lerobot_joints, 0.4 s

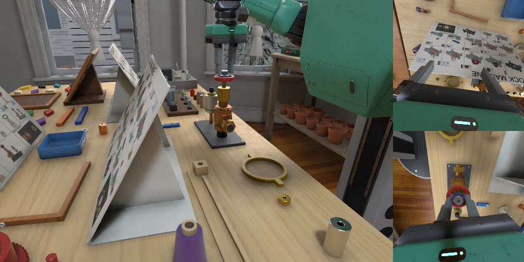R joints 116 40 -102 129 -70 82 159, 381 -128 224, 0 0 -100, 96 29 0, 31. L joints 110 22 -95 76 108 -98 55, 632 92 320, 0 0 -100, 0 -100 0, 110. Torso joints 531. Base. Camera 607 578 344, -18 -90 -40, -98 20 0
{"right_j1.pos": 116.2, "right_j2.pos": 40.0, "right_j3.pos": -101.9, "right_j4.pos": 129.5, "right_j5.pos": -70.1, "right_j6.pos": 82.1, "right_j7.pos": 159.3, "right_grip.pos": 29, "left_j1.pos": 110.2, "left_j2.pos": 21.7, "left_j3.pos": -94.7, "left_j4.pos": 75.9, "left_j5.pos": 108.2, "left_j6.pos": -97.9, "left_j7.pos": 54.7, "left_grip.pos": 100, "t1.pos": 531.4, "forward.pos": 0.0, "left.pos": 0.0, "turn_left.pos": 0.0}

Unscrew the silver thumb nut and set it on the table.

{"right_j1.pos": 116.4, "right_j2.pos": 40.1, "right_j3.pos": -102.0, "right_j4.pos": 129.6, "right_j5.pos": -70.1, "right_j6.pos": 82.0, "right_j7.pos": 161.7, "right_grip.pos": 0, "left_j1.pos": 110.2, "left_j2.pos": 21.7, "left_j3.pos": -94.7, "left_j4.pos": 75.9, "left_j5.pos": 108.1, "left_j6.pos": -97.9, "left_j7.pos": 54.7, "left_grip.pos": 100, "t1.pos": 531.3, "forward.pos": 0.0, "left.pos": 0.1, "turn_left.pos": 0.0}
